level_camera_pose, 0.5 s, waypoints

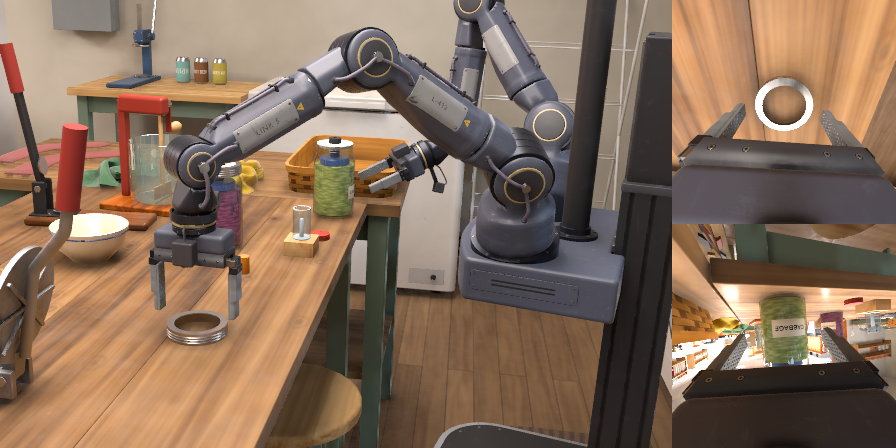R 89 452 1811, -89 42 -16, 18 0 -98, 110. L -198 484 1131, 0 100 0, 97 0 -26, 110. Base. Camera 530, 1 29 96, 100 -3 0
R522613703411542484518500402110 L450621533500600500597500474110 B500500500

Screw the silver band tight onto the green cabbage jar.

L451629533
